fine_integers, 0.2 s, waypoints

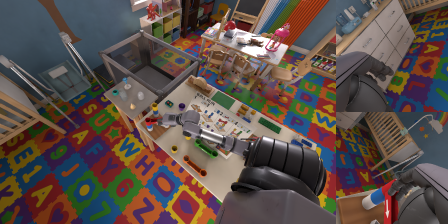R 422 -360 180, 30 -11 -95, 86 46 22, 64, tips 15 7 124, 24 86 126, 5 86 125, -11 40 66, -27 38 59. L 301 363 162, 8 0 -100, -71 -70 -6, 96, tips 15 12 123, 26 -105 124, 5 -106 125, -16 -106 122, -40 -102 103. Base. Head -56 58. Camera 199 -57 924, 30 -44 -84, -83 -56 0
42207,-35975,17967,14868,24023,904,6386,1470,729,12405,2403,8584,12560,500,8645,12533,-1129,3993,6598,-2703,3754,5948,30080,36290,16193,-28644,12085,-1206,9600,1502,1196,12309,2592,-10542,12444,500,-10618,12530,-1612,-10634,12168,-3972,-10202,10318,0,0,0,-9719,10040

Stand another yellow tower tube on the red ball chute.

37854,-33488,15966,14697,24152,952,6393,1479,738,12408,2420,8602,12560,500,8664,12535,-1133,3999,6636,-2735,3758,5911,30105,36278,16199,-28641,12082,-1218,9600,1500,1195,12310,2592,-10540,12445,500,-10616,12531,-1612,-10634,12168,-3972,-10201,10319,3,-14,-1,-9710,10041
